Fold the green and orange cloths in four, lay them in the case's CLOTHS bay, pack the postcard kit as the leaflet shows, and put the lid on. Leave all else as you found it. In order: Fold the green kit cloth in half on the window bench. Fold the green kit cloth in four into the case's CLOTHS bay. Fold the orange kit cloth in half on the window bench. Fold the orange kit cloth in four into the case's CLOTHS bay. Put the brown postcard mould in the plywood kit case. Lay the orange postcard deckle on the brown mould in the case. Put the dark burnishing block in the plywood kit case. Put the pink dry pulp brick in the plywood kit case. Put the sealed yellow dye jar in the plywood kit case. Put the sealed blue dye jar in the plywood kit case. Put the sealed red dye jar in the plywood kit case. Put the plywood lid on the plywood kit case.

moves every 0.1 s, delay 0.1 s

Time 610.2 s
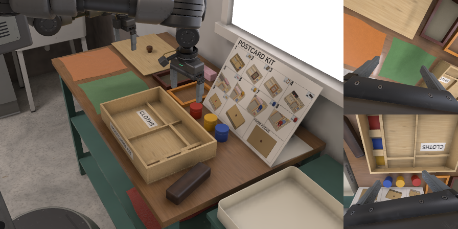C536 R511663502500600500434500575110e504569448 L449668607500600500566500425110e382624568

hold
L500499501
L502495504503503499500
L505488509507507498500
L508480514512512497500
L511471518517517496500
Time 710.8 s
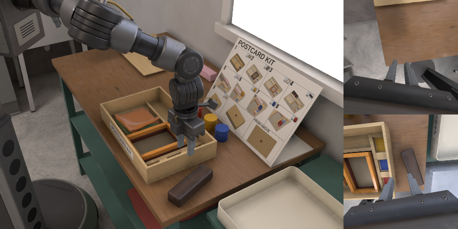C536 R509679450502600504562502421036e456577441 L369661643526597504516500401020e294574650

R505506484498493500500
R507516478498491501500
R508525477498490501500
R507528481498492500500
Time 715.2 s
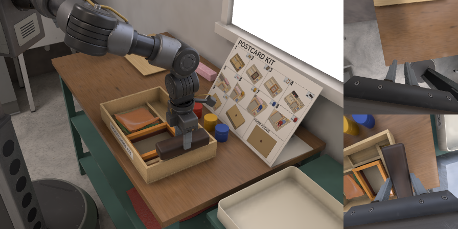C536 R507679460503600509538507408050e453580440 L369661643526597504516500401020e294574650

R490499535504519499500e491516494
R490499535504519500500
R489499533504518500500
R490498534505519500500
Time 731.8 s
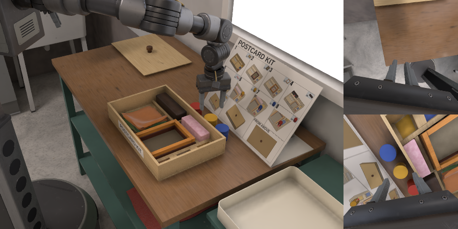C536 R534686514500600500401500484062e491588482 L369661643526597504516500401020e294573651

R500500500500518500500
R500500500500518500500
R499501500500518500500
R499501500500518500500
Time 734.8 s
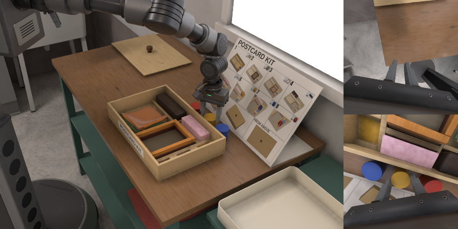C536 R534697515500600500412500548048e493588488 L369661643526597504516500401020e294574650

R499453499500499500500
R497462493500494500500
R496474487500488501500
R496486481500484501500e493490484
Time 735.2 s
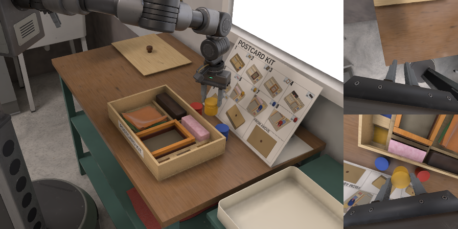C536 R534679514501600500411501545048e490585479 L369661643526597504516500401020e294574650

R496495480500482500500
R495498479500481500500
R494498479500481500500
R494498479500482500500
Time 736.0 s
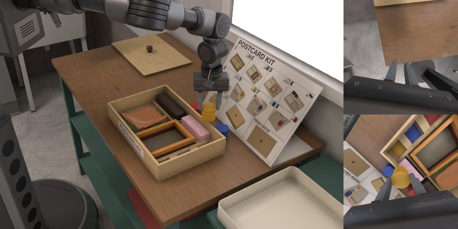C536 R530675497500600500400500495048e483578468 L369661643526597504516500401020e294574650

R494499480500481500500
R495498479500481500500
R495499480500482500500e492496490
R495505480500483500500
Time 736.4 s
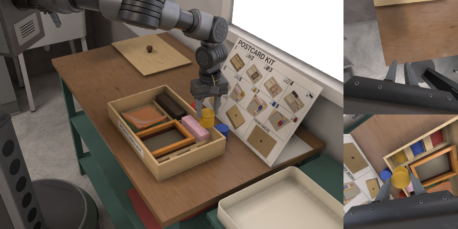C536 R528675488500600500405500468048e480575464 L369661643526597504516500401020e294574650

R495510482500484500500
R497507489500490500500
R499502496
hold
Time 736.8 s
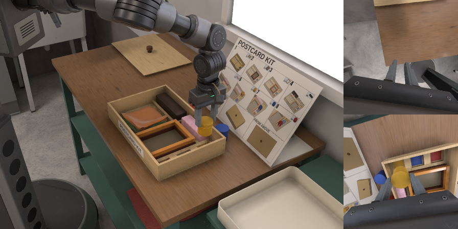C536 R526678481500600500414500449048e478575462 L369661643526597504516500401020e294574650

hold
hold
hold
R503514499500500499500
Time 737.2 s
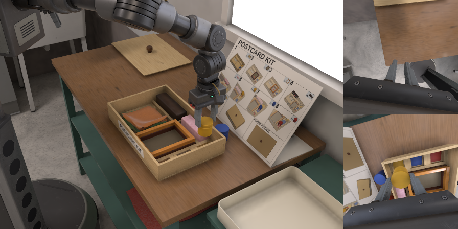C536 R526678481500600500414500449048e478575462 L369661643526597504516500401020e294574650

R506528498499500499500
R508536498499500499500
R508534499499500499500
R505525499
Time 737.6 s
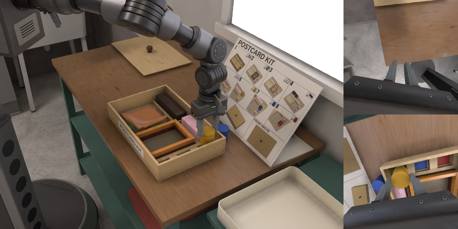C536 R529689480501600499414500449048e481579465 L369661643526597504516500401020e294574650

R501515500
R499510500
R499509500
hold
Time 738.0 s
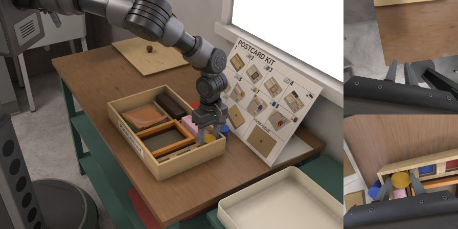C536 R529696480501600499414500449048e484584469 L369661643526597504516500401020e294574650

R500502500
R500500500
hold
hold
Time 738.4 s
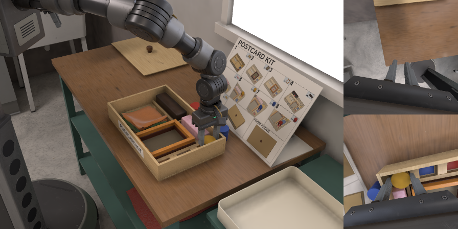C536 R529697480501600499414500449048e484584470 L369661643526597504516500401020e294574650

R500500500500500500510
R500500501500500500506
hold
hold
hold
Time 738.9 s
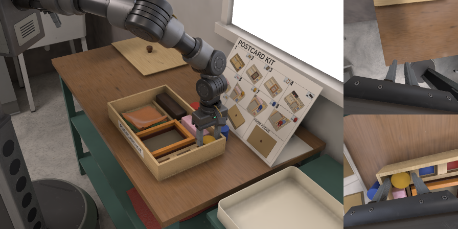C536 R529697480501600499414500449054e484584470 L369661643526597504516500401020e294574650

hold
R500490500
R500473499e491489488
R500466500500504500500
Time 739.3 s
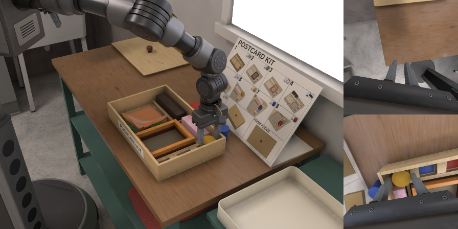C536 R530695481501600499414500448054e484584469 L369661643525597504516500401020e294574650

R502473504500510500500
R505485508500516500500
R507494510500518500500
R508499510500518500520
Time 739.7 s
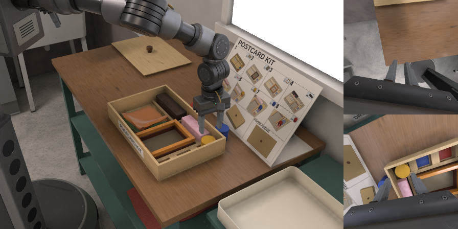C536 R531685482501600499407501463054e482580466 L369661643526597504516500401020e294574650

R507500509500518500500
R506500509500519500500
R505500509501519500500
R506501509501518500500
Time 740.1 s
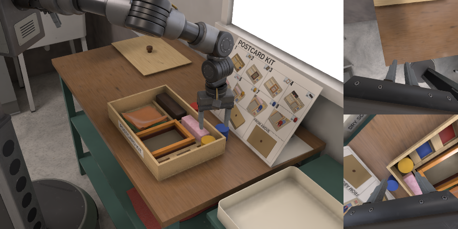C536 R534685486501600499401501489074e484582469 L369661643526597504516500401020e294574650

R506501509500518500500
R507501509500519500500
R507501509500519500500
R506500509500518500500
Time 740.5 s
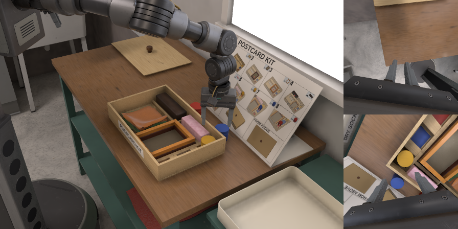C536 R537686490501600499401501515074e486584472 L369661643526597504516500401020e294574650

R506500509500518500500
R507501510500518500500
R507502509500518500500
R507502509500518500500e506508510
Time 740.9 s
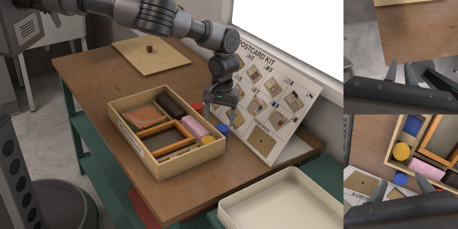C536 R539686494500600499409501540074e488586476 L369661643526597504516500401020e294574650

R506502509500518500500
R506504509500518500500
R506507509500518500500
R505507507501514500500
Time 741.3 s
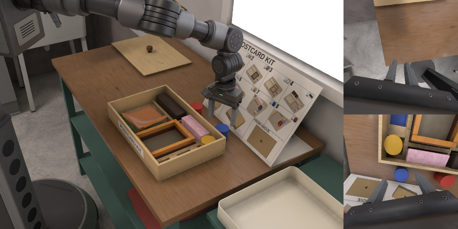C536 R542688497500600499422501563074e490588481 L369661643526597504516500401020e294574650

hold
hold
hold
hold
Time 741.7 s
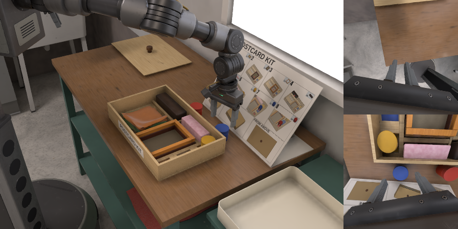C536 R543689499500600500428500570074e492589483 L369661643526597504516500401020e294574650

hold
R499508500
R499516500
R500519500
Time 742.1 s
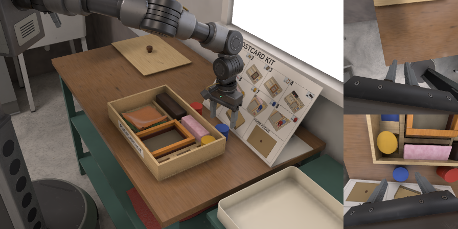C536 R543691499500600500428500570074e492589484 L369661643526597504516500401020e294574650

R500517500e505498512
R500514500e504498511
R499510500500500500460e503498509
R500505501e502500505
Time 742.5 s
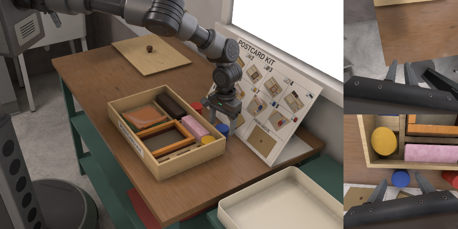C536 R543698499500600500428500569074e494589489 L369661643526597504516500401020e294574650

R499503499e501498503
hold
hold
R500500501
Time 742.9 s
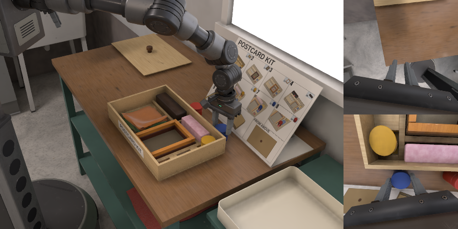C536 R543699499500600500428500570049e494589490 L369661643526597504516500401020e294574650

hold
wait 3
R500483500
R500464500
R499453499
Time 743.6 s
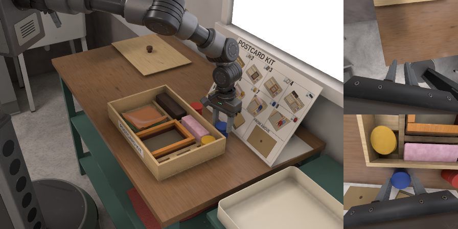C536 R543695499500600500428500569048e494588489 L369661643525597504516500401020e294574650

R497453498500499500500
R493463495500494500500
R489474491499488500500
R486487488499484500500
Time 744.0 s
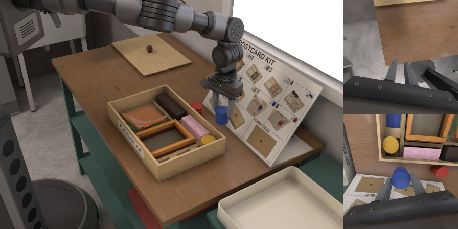C536 R541678498500600500424500565048e490584479 L369661643526597504516500401020e294574650

R485495486500482500500
R484499486500481500500
R483499486500481501500
R483498487500482501500
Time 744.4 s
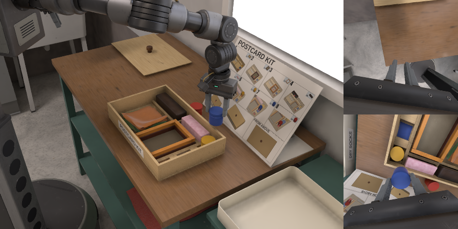C536 R535676492501600499410501543048e485581470 L369661643526597504516500401020e294574650

R483498487500482500500
R483499486500482500500
R483499486501481500500
R484499486501481500500
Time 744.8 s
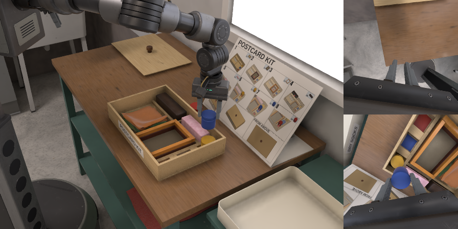C536 R528676487500600500402500519048e480578464 L369661643526597504516500401020e294574650

R484499487500481500500
R483499487500481500500
R483499487500481500500
R483499486500482500500
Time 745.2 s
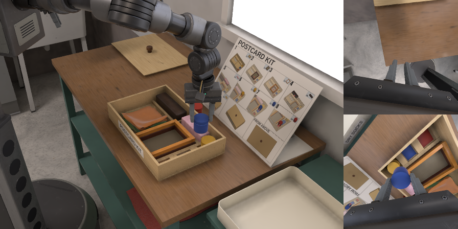C536 R522676481501600500400501491048e475574458 L369661643526597504516500401020e294574650

R483499486500482500500
R484499486500482500500
R484500486500481500500
R485504488500482500500
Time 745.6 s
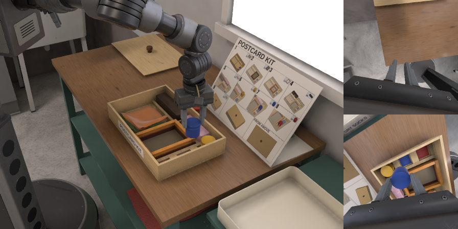C536 R515676475501600500406501465048e470570454 L369661643526597504516500401020e294574650

R486509489500485500500
R491508493500491500500
R497503497
hold
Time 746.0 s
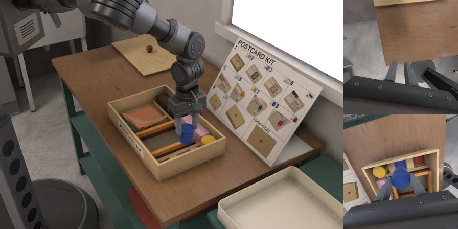C536 R510679472501600500414501449048e467569451 L369661643526597504516500401020e294574650

hold
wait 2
R501513498499499500500
R503528496
R504536495
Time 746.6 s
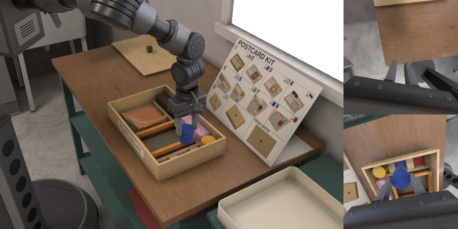C536 R510680471501600500414500449048e468570452 L369661643526597504516500401020e294574650

R504533495499500500500
R502524497
R500515498e503512502
R499510499e500510499
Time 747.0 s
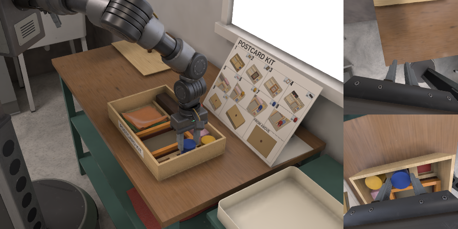C536 R512694470500600499414499448048e472578455 L369661643525597504516500401020e294574650

R499509500
hold
R500502501
hold
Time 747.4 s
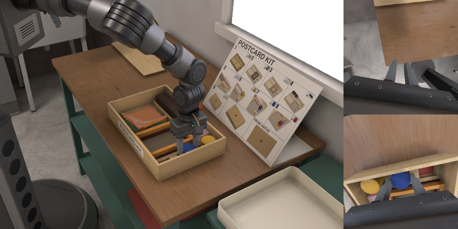C536 R512698470500600499414500448048e473582455 L369661643526597504516500401020e294574650

hold
hold
hold
R500500500500500500510
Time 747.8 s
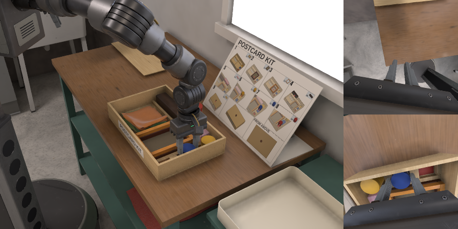C536 R512698470500600499414500448048e473582455 L369661643526597504516500401020e294574650

R500500500500500500506
hold
hold
R500490499
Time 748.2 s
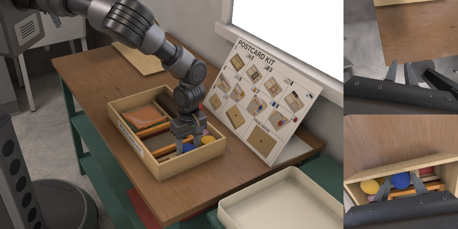C536 R512698470500600499414500448054e473582455 L369661643526597504516500401020e294574650

R500473499
R500465504500503500500
R501471514500509500500
R502483522500515500500
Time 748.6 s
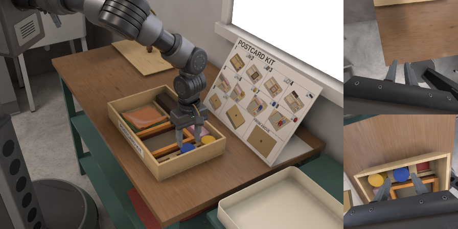C536 R512688471500600499413500451054e471576454 L369661643526597504516500401020e294574650

R504494526500517500500
R505500527500518500520
R505501526500519500500
R504500526501519500500
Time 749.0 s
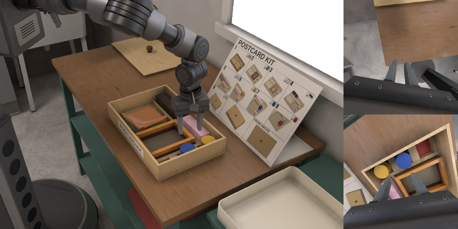C536 R514685481500600499404500474054e473575456 L369661643525597504516500401020e294574650

R503500526501518500500e509510509
R503500527500518500500e510511511
R504501527500519500500e511509513
R504501527500519500500e511509514
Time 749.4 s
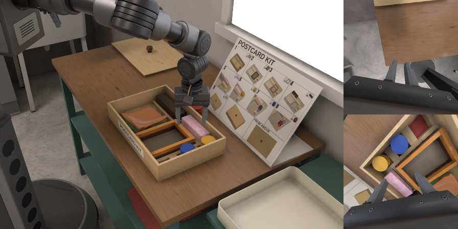C536 R515685492500600499400500500074e477579460 L369661643526597504516500401020e294573650

R504500526500518500500e511507513
R504500526500518500500e511507515
R503501526500519500500e512508515
R503501526501518500500
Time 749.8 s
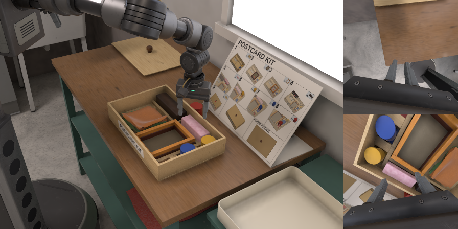C536 R517685503500600499404500527074e481582465 L369661643526597504516500401020e294573650

R504500527501518500500
R504500525500518500500
R504500527500519500500
R504501527500519500500
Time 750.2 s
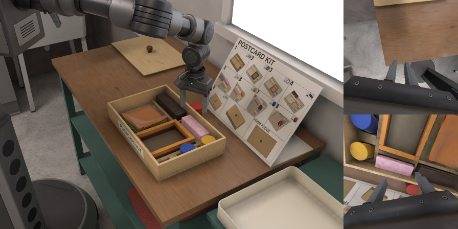C536 R518686514500600500414500551074e486585472 L369661643526597504516500401020e294574650

R504501527500519500500
R504501526500518500500
R503502526500518500500
R503504526501518500500
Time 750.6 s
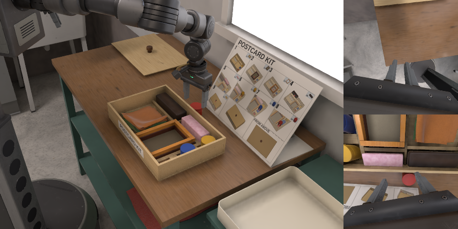C536 R520686525500600500431500572074e490586480 L369661643526597504516500401020e294574650

R504508525501517500500
R503508519500513500500
R501505509500507500500
R500501502
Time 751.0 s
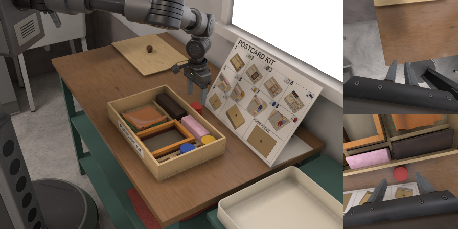C536 R522689534499600500448500585074e494587489 L369661643526597504516500401020e294574650

hold
hold
hold
hold
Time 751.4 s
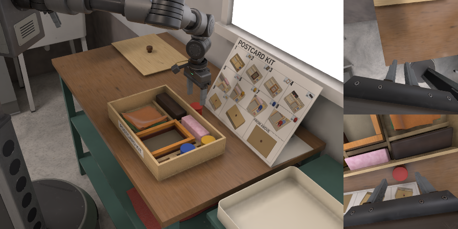C536 R521689533499600500448499586074e494587490 L369661643526597504516500401020e294574650

R501508500
R501515498499500499500
R501519498
R500517499
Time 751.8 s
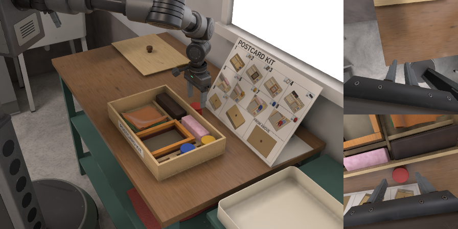C536 R522693533500600500448501586074e495587492 L369661643526597504516500401020e294574650

R500514500
R499510500500500500461
R499506500
hold
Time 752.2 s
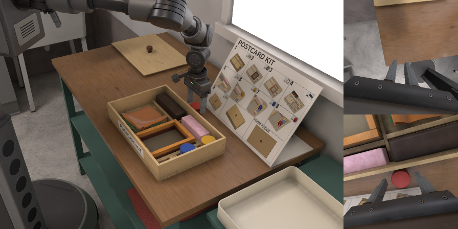C536 R522699533500600499448501586074e496588495 L369661643526597504516500401020e294574650

R500501500
hold
R500500500
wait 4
R500482500
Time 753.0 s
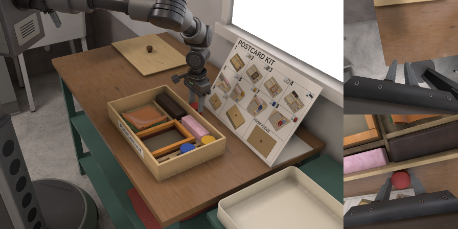C536 R522699533500600499448501586049e496588496 L369661643526597504516500401020e294574650

R500464500
R499453500
R498454498500499500500
R496463491500494500500
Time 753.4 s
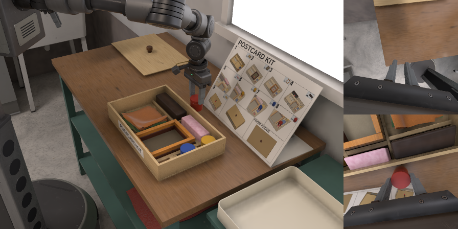C536 R522688533500600500448501586049e494586489 L369661643525597504516500401020e294574650

R493475482500488500500
R491487474500484501500
R489495470500482501500
R488499470500482500500
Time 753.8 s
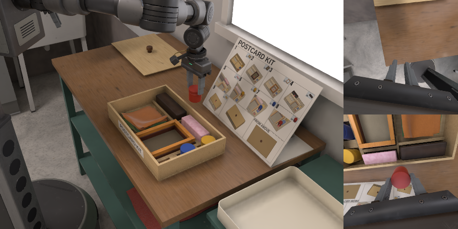C536 R520676527500600500436500577049e490585479 L369661643526597504516500401020e294574650

R488499471500482500500
R488498471499481500500
R488499471500481500500
R488499470500481500500
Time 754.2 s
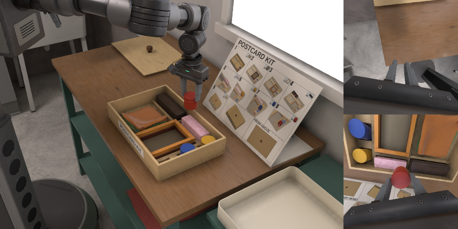C536 R515676515500600500418500558049e484583469 L369661643526597504516500401020e294574650

R488499470500482500500
R488499470500481500500
R488499471500481500500
R488499470500481500500
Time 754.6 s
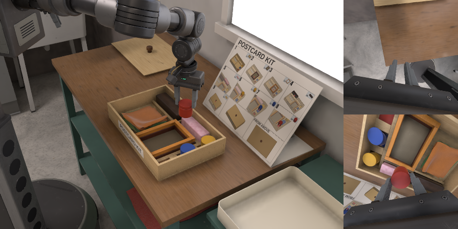C536 R510676502500600500406500534049e477579459 L369661643526597504516500401020e294574650

R489499471500482500500
R488499470500482500500
R488499470500481500500e481493484
R488499470500481500500e481494485
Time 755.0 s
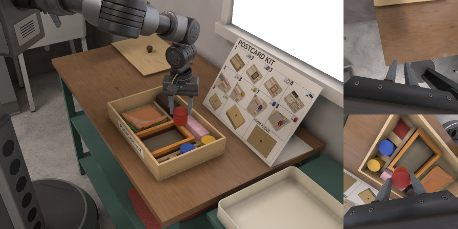C536 R505676490500600500400500507049e469575452 L369661643526597504516500401020e294574650

R489499470500481500500e480493484
R488499471500482500500e481492486
R489499471500482500500e481493487
R488499470499481500500
